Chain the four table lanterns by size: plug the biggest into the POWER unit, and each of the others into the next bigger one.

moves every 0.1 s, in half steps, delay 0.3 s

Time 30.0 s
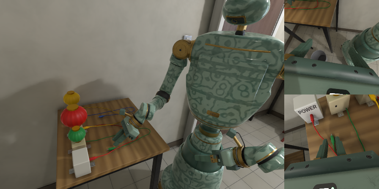C527 R471638385433570475466500594023e538612465 L572627364448564557584525548110e672585339

R502524504
R514514507
R519506509
R506500502
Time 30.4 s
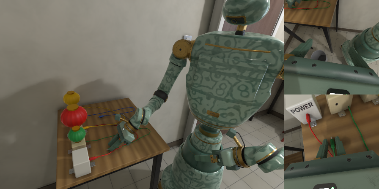C527 R467644384433570475466501594023e534611463 L572627364448564557584525548110e672585339

R492500497
R490500497
hold
hold
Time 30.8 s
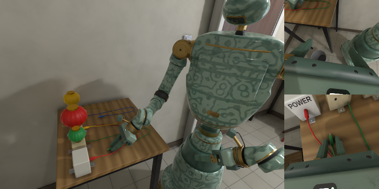C527 R469646385433569475466501594023e536612465 L572627364448564557584525548110e672585339

R500498500500500500477
hold
hold
hold
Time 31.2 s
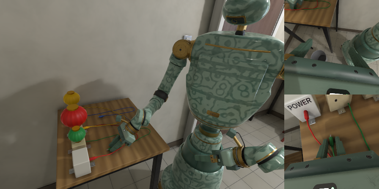C527 R468646384433570475466501594023e535611464 L572627364448564557584525548110e672585339

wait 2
R495488508
R487476519
R474460538e493498522
R464448555502500500500
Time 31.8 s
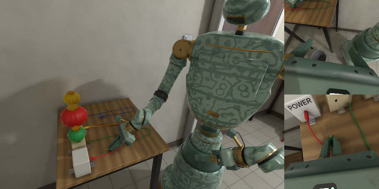C527 R468646384433570475466501594011e535611464 L572627364448564557584525548110e672585339

R455456571504498502500
R447468584506498504500
R446482592508496503500
R446492594510496503500e475470572
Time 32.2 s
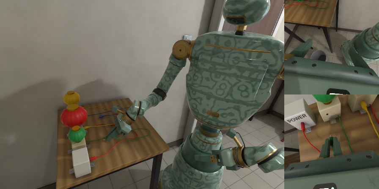C527 R461636394433570475465500594011e533611469 L572627364448564557584525548110e672585338

R446498594510496503500e479468570
R444498596510498505500e477462572
R446498596510498505500e479458570
R446496594510496503500e482456563
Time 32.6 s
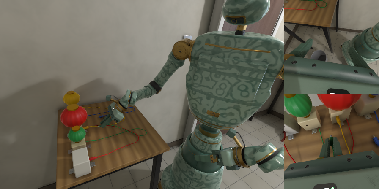C527 R449633414432570478462493592011e526605485 L572627364448564557584525548110e672585339

R446496594510496503500e484454559
R446498594510496505500e484450555
R446498592510496505500e485452549
R446498592510496503500e485454541
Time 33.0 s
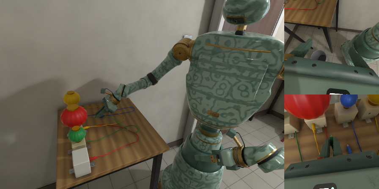C527 R437633435430569481460484590011e522596500 L572627364448564557584525548110e672585339

R445504580508498503500
R446510564508498503500
R447516548
R450520535
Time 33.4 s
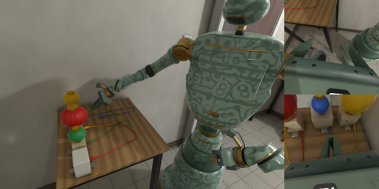C527 R425633455429568484458476587011e518585511 L572627364448564557584525548110e672585338

R459518523
R471514514500500502500
R482508505e493504486
R492504503e497506492
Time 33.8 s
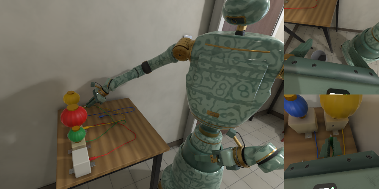C527 R413637465428568485457474586011e512579512 L572627364448564557584525548110e672585338

Re500502498
R500500500
hold
hold
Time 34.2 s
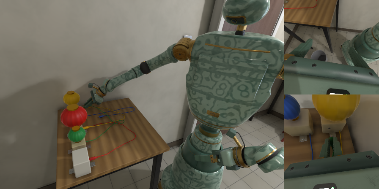C527 R410639466427567485457473586011e509579509 L572627364448564557584525548110e672585339

R492500495
R481500489
R477498489
R479498491
R486498493
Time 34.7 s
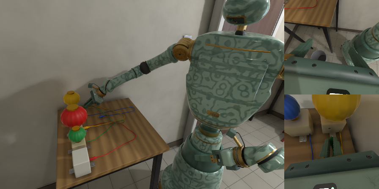C527 R409639465427567485457473586011e508579508 L572627364448564557584525548110e672585338

R490498495
R490498497
R492498497
hold
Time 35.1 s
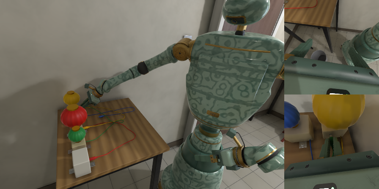C527 R405639463428567485457473586012e505578504 L572627364448564557584525548110e672585338

hold
R490496497
R484494493
R481494491
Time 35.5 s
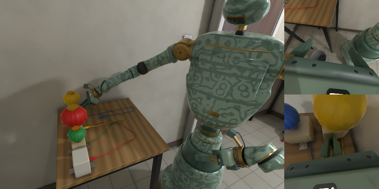C527 R404639463428568485457473586012e504578503 L572627364448564557584525548110e672585338

R482494493
R484494493e489492493
Re490488495
hold
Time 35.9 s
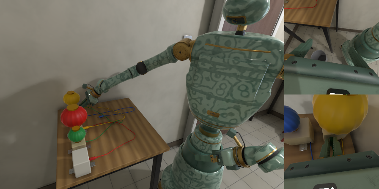C527 R402639462429568486457473586012e502578501 L572627364448564557584525548110e672585338

hold
R490496499
R496494500
R500494502
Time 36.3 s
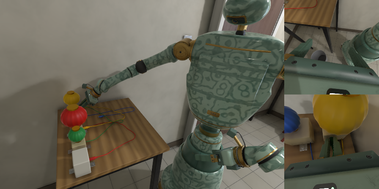C527 R402639462429569486457473586012e501576501 L572627364448564557584525548110e672585339

R502496502
hold
hold
R502496500500500500525
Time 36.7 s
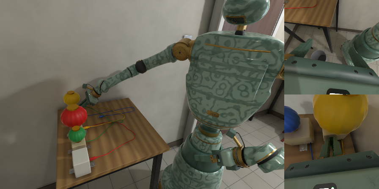C527 R402639462428568485457473586012e502575503 L572627364448564557584525548110e672585339

hold
hold
R502500502
R502498502
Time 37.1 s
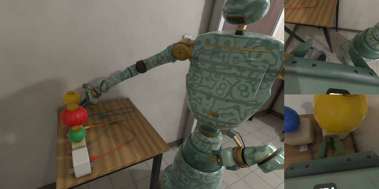C527 R402638462428567485457473586035e502576503 L572627364448564557584525548110e672585339

R508488501
R518476503
R538462503e521484543
R560456500498498500500e536486556
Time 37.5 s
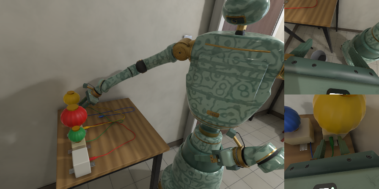C527 R403638462428567485457473586037e502575503 L572627364448564557584525548110e672585339

R580472491488498497500e550498555
R595494482482496493504e563516548
R601510477479496491500
R599518475478496493504
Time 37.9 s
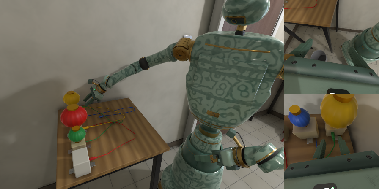C527 R413630462428567483456475586037e507572512 L572627364448564557584525548110e672585338

R591518476480496493500
R579516479484496493500e557524516
R557512484488496495500e545518511
R539508487492498497500e531510508
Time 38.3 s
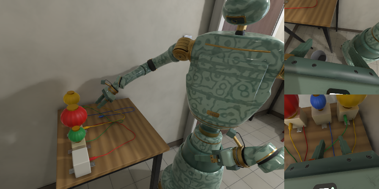C527 R435632458432567471453491588042e521576521 L572627364448564557584525548110e672585339

R526506492494498498500
R514504497
hold
hold
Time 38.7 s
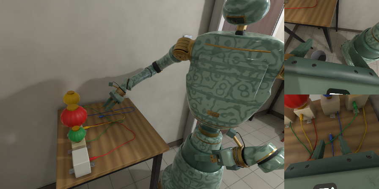C527 R445634455435567464451499587042e531580524 L572627364448564557584525548110e672585339

hold
R489506493500500500481
R475514486
R461522479
R454526475
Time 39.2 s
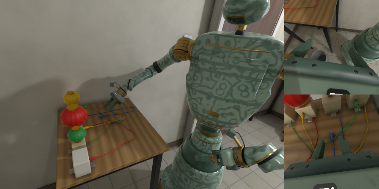C527 R447635454435566463451500587042e532581524 L572627364448564557584525548110e672585339

R464528478
R481528487
R498526498
R510522505
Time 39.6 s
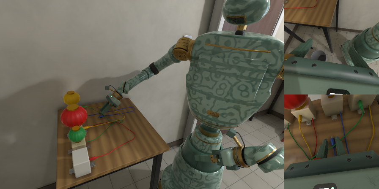C527 R439639450435566463451500587023e525583519 L572627364448564557584525548110e672585339

R521512513
R525504514
R508500505e514508501
R492498497e499508492
